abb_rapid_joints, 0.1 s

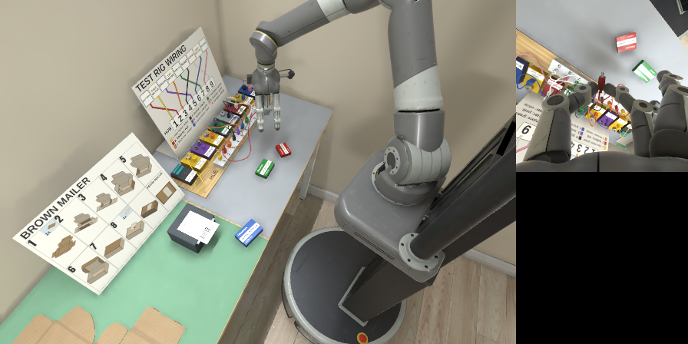R joints 42 40 45 102 -51 62 -137, 599 -80 986, -1 0 -100, -74 67 1, 7, tips 0 -18 176, 30 100 174, 0 12 178, -30 105 172. Torso joints 814. Base. Camera 64 595 1777, 37 -44 -82, -76 -65 0
MoveAbsJ [42.3,40.3,44.8,102.2,-51.4,61.9,-137.0], vmax, fine, tool0;
g_MoveTo 7.4;
Set_thumb [0.0,-18.3,176.0];
Set_index [30.3,100.1,173.7];
Set_middle [0.0,12.4,177.6];
Set_ring [-30.3,105.0,172.2];
Set_torso [814.0];
Set_base [0.0,0.0,0.0];

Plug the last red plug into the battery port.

MoveAbsJ [43.0,45.7,43.7,93.8,-54.9,65.7,-146.7], vmax, fine, tool0;
g_MoveTo 0.0;
Set_thumb [0.0,-13.1,174.3];
Set_index [30.3,99.8,173.8];
Set_middle [0.0,5.8,175.1];
Set_ring [-30.3,110.9,167.7];
